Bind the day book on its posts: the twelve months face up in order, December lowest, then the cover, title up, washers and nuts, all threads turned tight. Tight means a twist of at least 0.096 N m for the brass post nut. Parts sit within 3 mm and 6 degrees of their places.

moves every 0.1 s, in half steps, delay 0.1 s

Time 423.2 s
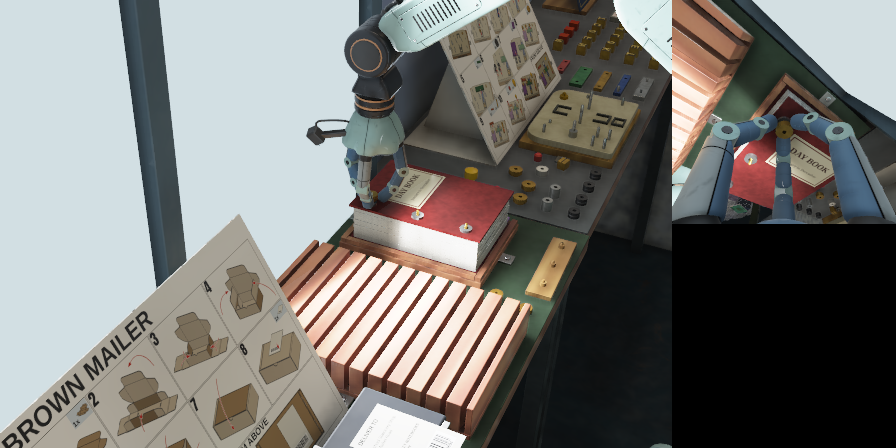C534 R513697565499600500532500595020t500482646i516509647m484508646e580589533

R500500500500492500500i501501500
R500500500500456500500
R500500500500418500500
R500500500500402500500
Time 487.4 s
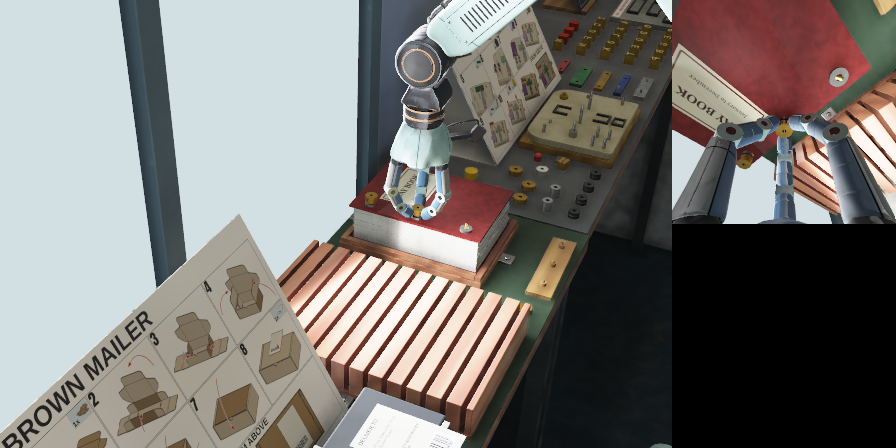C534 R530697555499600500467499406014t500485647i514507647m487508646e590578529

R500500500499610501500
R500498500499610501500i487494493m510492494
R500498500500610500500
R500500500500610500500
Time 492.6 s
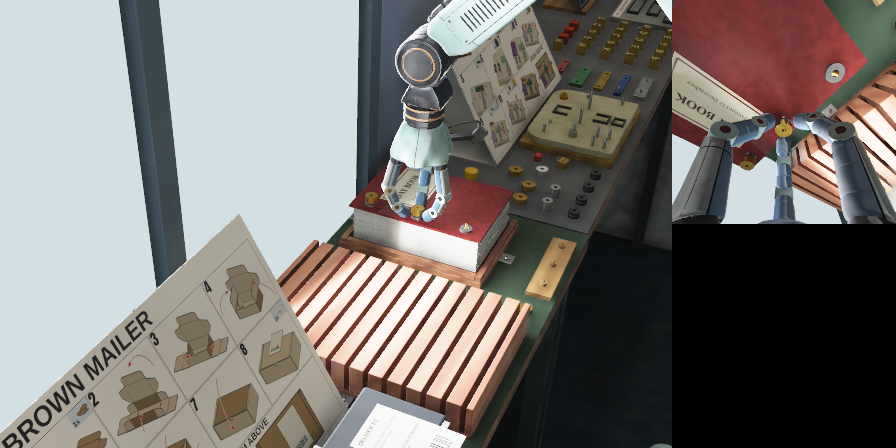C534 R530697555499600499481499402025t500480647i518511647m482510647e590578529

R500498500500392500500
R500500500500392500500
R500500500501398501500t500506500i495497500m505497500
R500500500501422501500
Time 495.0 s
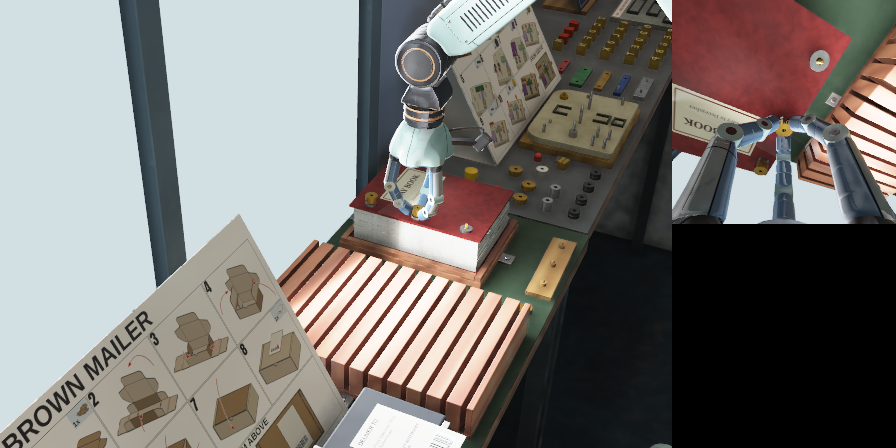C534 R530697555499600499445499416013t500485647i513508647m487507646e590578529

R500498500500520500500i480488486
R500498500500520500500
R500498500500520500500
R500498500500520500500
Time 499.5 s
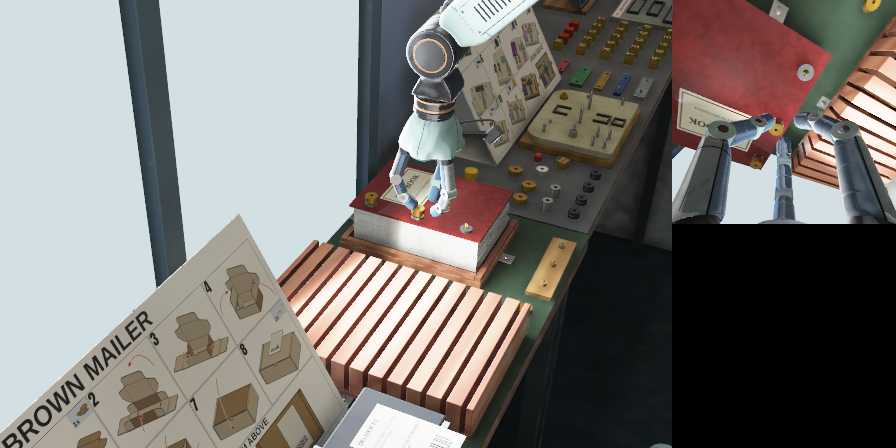C534 R535692552499600499449499414027t500479646i519511646m481511647e594573526

R565500440
R572500434500498500500
R575500431499498499500
R576500432499498499500
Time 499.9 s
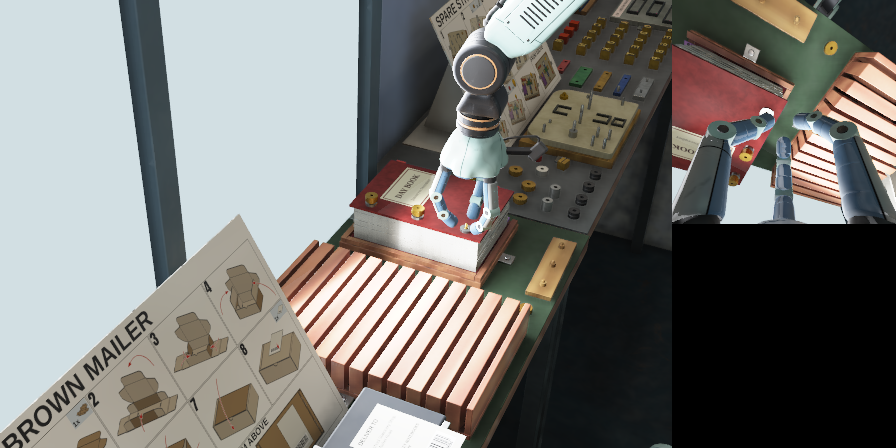C534 R549692538498600500450499413026t500479646i518510646m481510647e604566520

R575500434499496499500
R570506438
R555532451499498499500
R535556467
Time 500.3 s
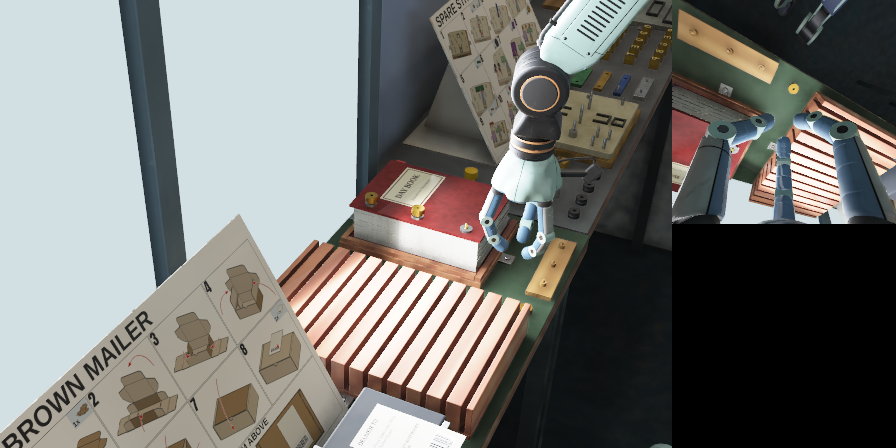C534 R565694524498600499452499412026t500479646i518510646m481510647e614560514

R515562484499498499500
R504556496
R501540499
R500524500
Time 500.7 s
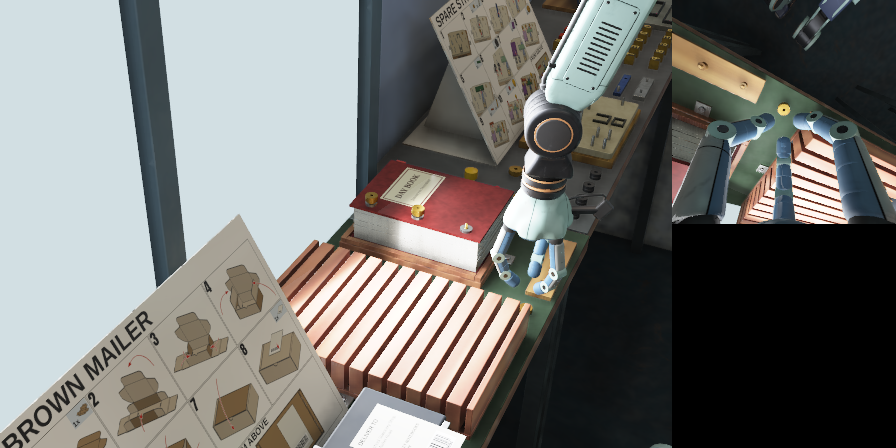C534 R569706521499600499453499412026t500479646i518510646m481510647e605564516

R500512500
hold
hold
hold
R500510500
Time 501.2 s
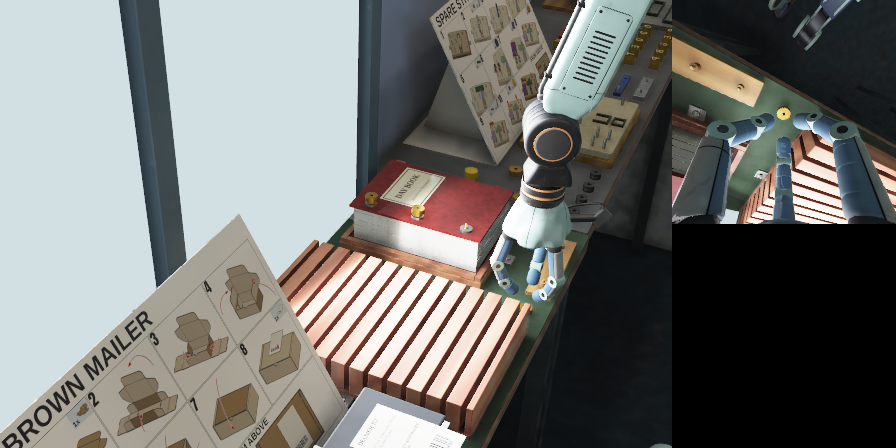C534 R569708521499600499453499412026t500479646i518510646m481510647e602566517

R500520500
R500526500500498500500
R500526500
R500526500
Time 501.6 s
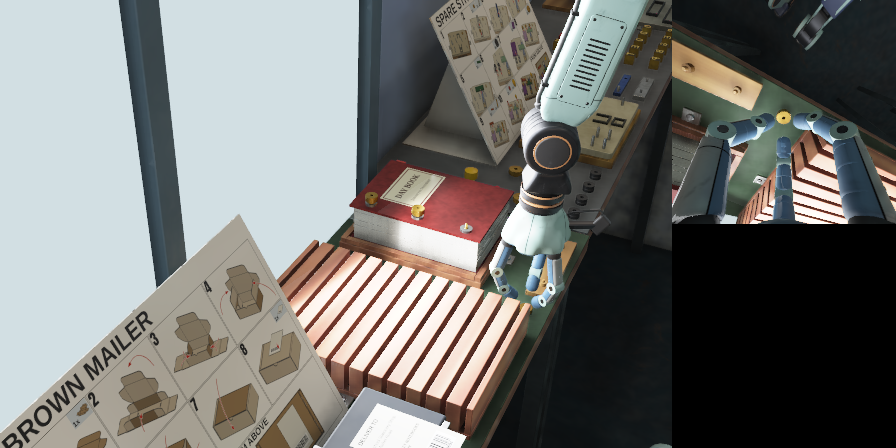C534 R569712521499600499453499412026t500479646i518510646m481510647e598568518

R500522500
R500518500
R500514500t500504500i496498500m505498500
R500508500
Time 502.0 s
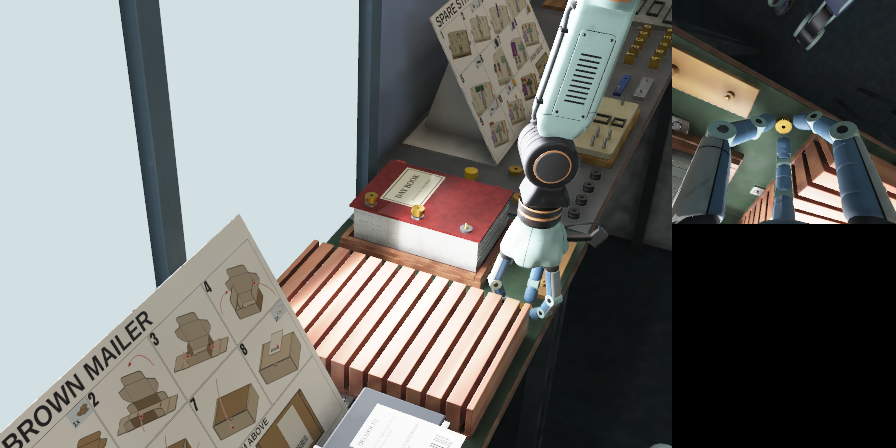C534 R569717521499600499454499411026t500479646i518510646m481510647e594571519

R500504500t500504500i496498500m505498500
Rt500504500i496498500m505497500
Rt500504500i496498500
Rt500501499i498499499m502499499
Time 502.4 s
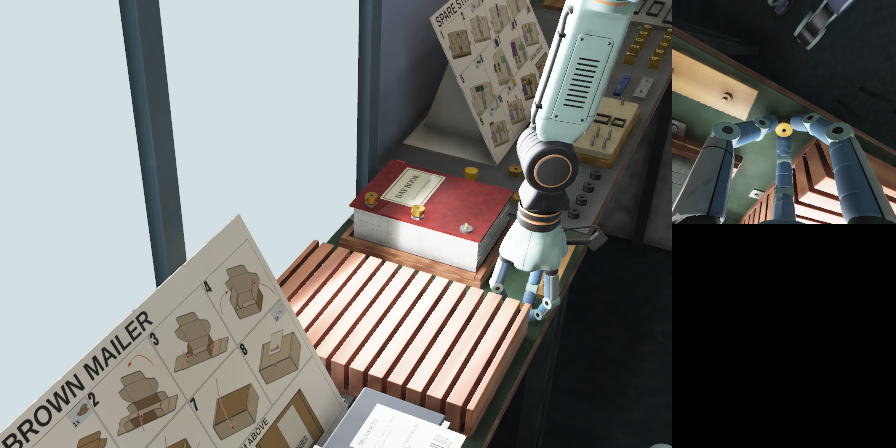C534 R568718521499600499454499411017t500483647i515509647m486508647e593572520

Rt500504498i494497497m506496497
R501502501t500507496i490494494m510494494
R501490501t500508496i489494494m511494494
R500476500
R500464500i490494495
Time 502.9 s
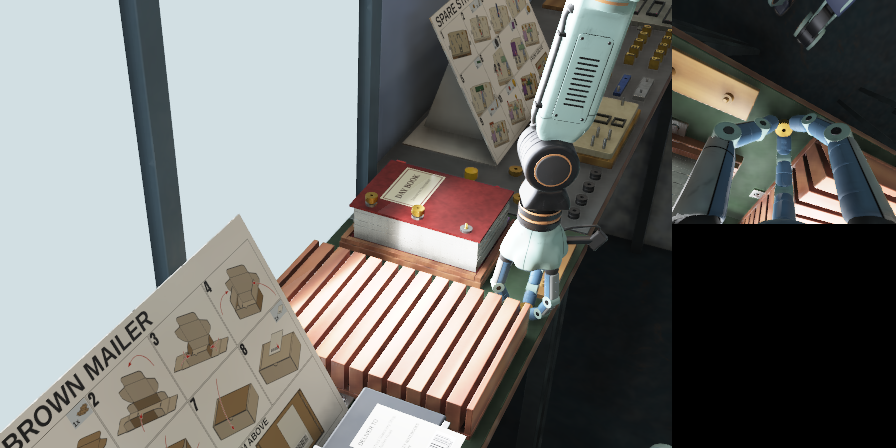C534 R569717521499600499454499411015t500484646i513508646m487508646e595570519

R501456499
R500440500
R500424500
R497412503500496500500
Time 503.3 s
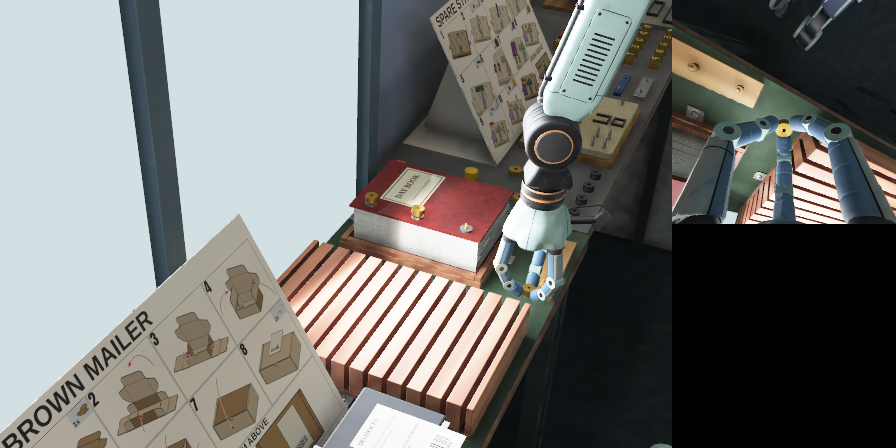C534 R569707521499600499454499411014t500484646i513508646m487508646e603565516

R494414508500488500500
R488444513500478500500
R483478520500468500500
R480496523499464499500
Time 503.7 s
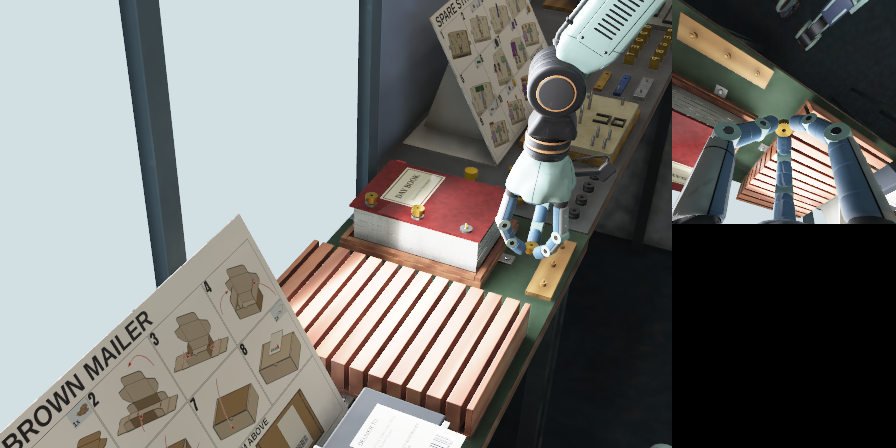C534 R568690523498600499462499408014t500484646i513508646m487508646e618558512

R480500523500464500500
R482502522500464500500
R483502523501462499500
R481500524503462500500
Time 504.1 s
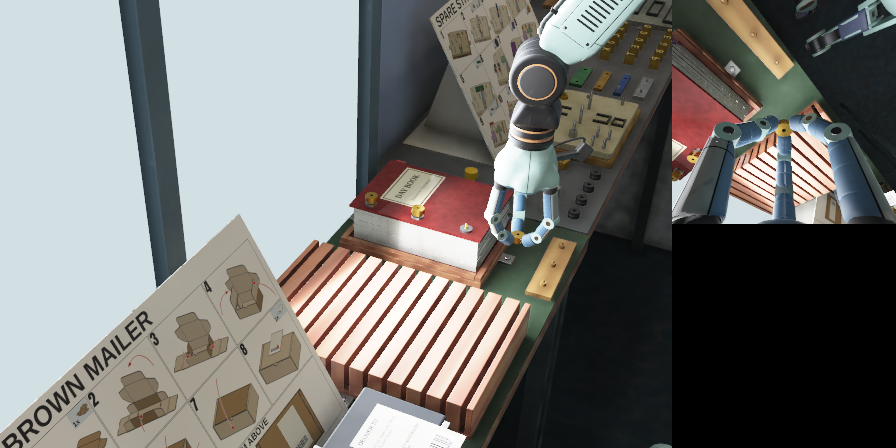C534 R563690528499600498492498400014t500484646i513508646m487508646e614560514

R482500522501464501500
R482500522500464500500
R483502523500464500500
R480502523500464500500
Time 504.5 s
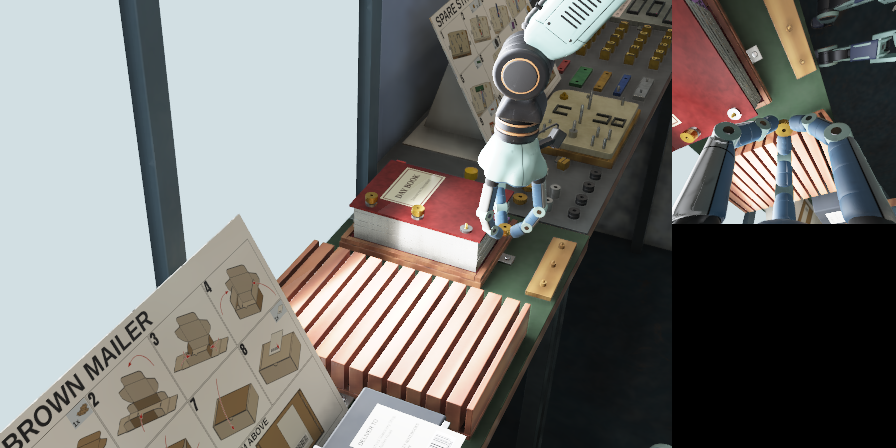C534 R559690533500600499517499402014t500484646i513508646m487508646e612561516

R480500523500464500500
R480500523501464501500
R483500523501464501500
R483500523500462500500
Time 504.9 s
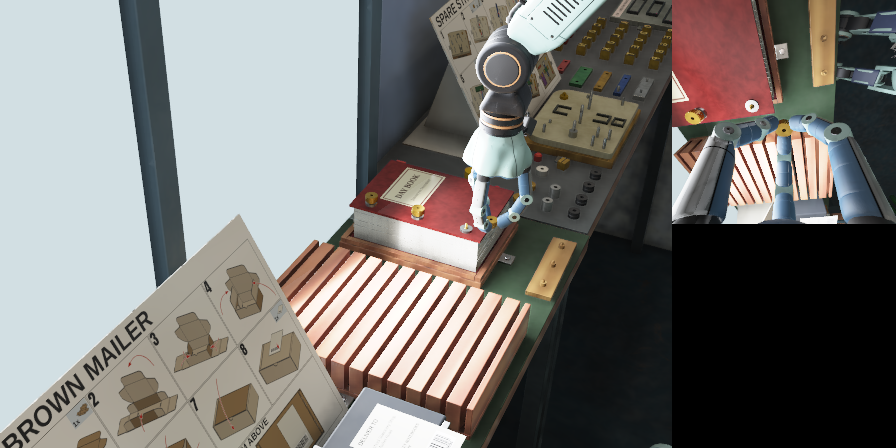C534 R555690538500600499544499410014t500484646i513508646m487508646e609563518

R482500522500462500500
R482502522500464500500
R482500522500466500500
R485500519500472500500
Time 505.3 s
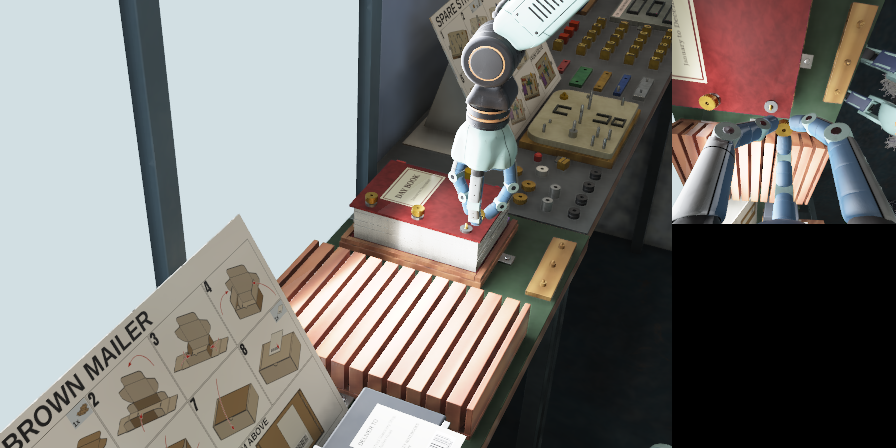C534 R551690543500600499567499426014t500484646i513508646m487508646e606565520

R488500513501476501500
R492500509501482501500
R495500507500490500500m509493495
hold
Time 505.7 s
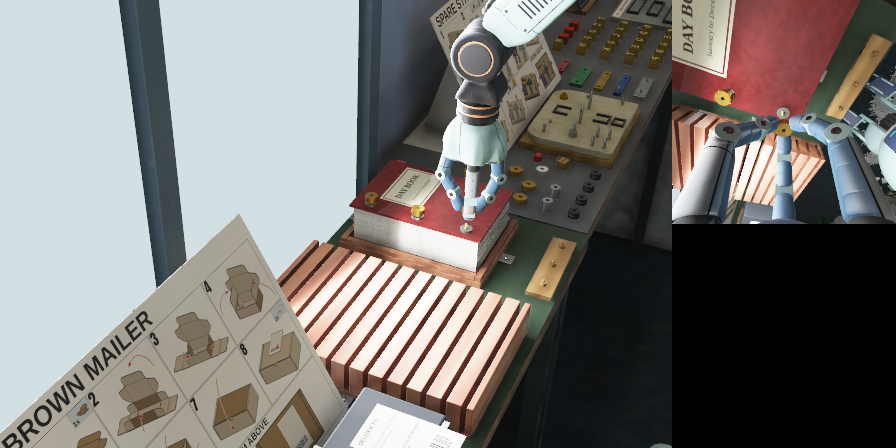C534 R548690546500600499580500440014t500484646i513508646m487508646e604566522

hold
hold
R501510499
R501520499
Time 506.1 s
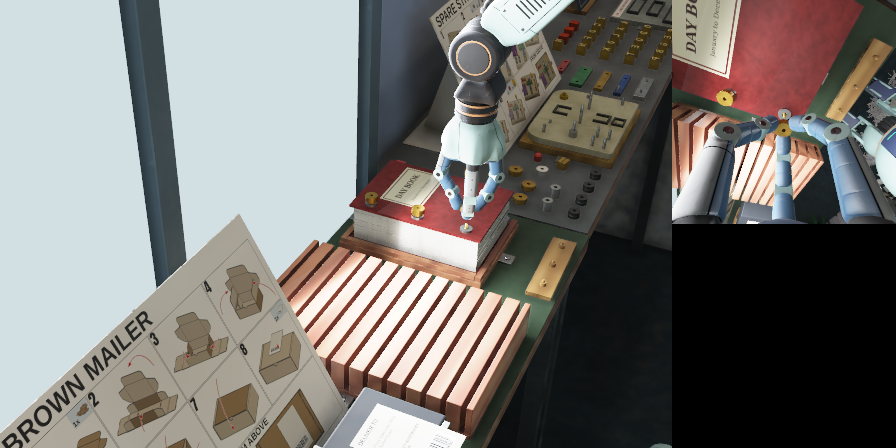C534 R548690546500600499581500441014t500484646i513507646m487507646e604566522

R501520499
R501516499
R501512499
R501508499
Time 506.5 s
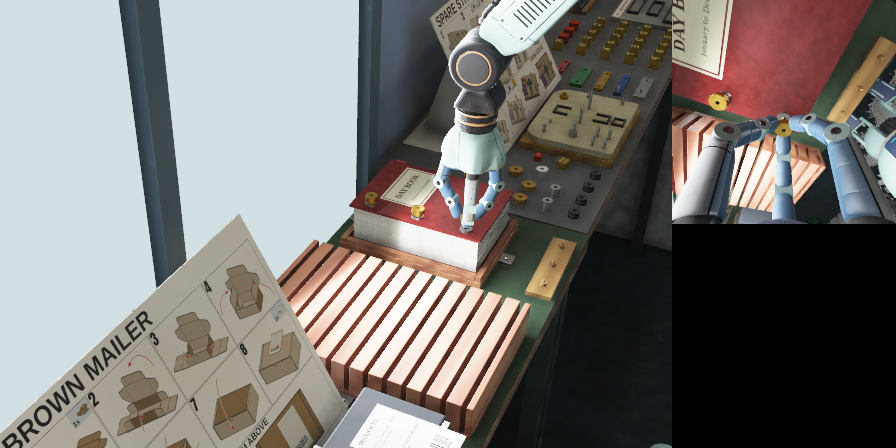C534 R548694546500600499581500441014t500484646i513507646m487507646e602568523

R500508500
R500508500
R500506500m510495495
R500506500
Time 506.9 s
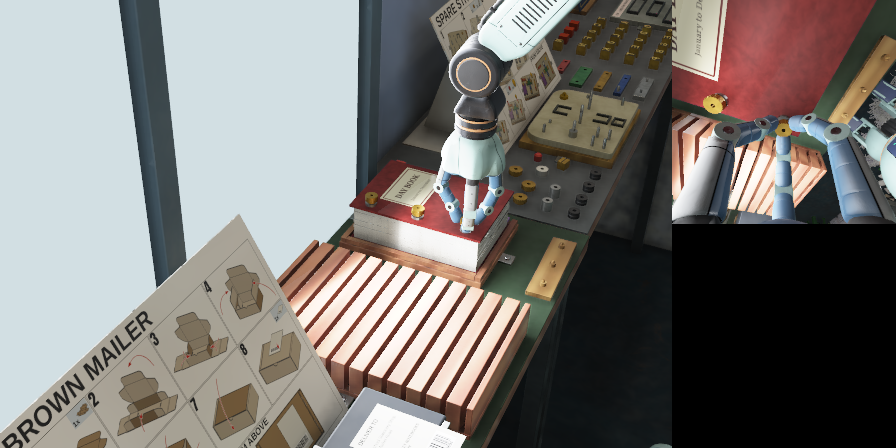C534 R548696546500600499581500441015t500484646i513507646m487507646e601569524

hold
hold
R501504499500546500500
R501504499500592500500
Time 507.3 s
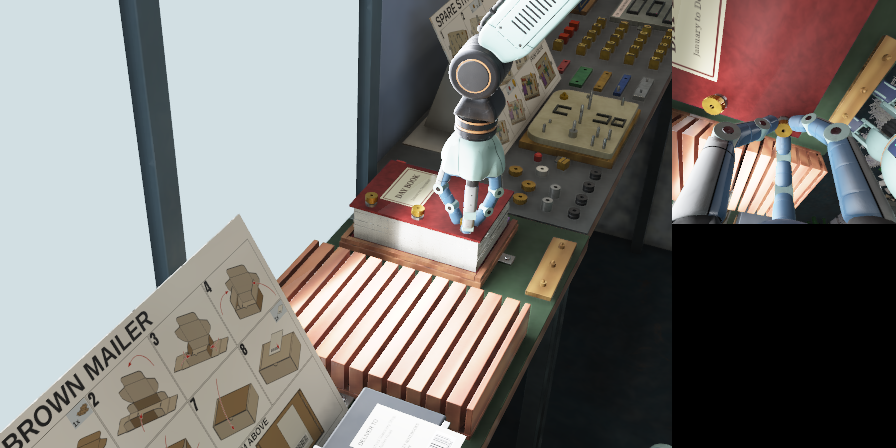C534 R548697546500600499581500441014t500484646i513507646m487507646e600569524

R500502500500608500500
R500502500500610500500
R501502499500612500500
R501502499499610499500
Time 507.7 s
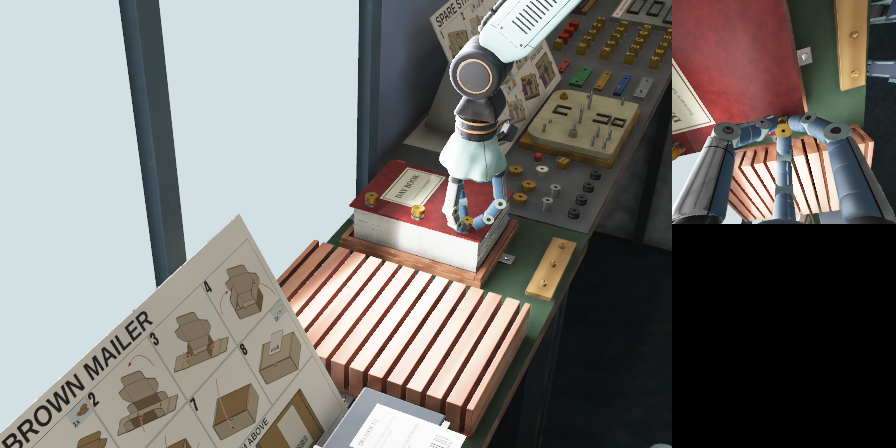C534 R548697546499600499519499402014t500484646i513507646m488508646e601569524

R501502499499610499500
R503502500500610500500
R503502500500612500500
R501502499500610500500
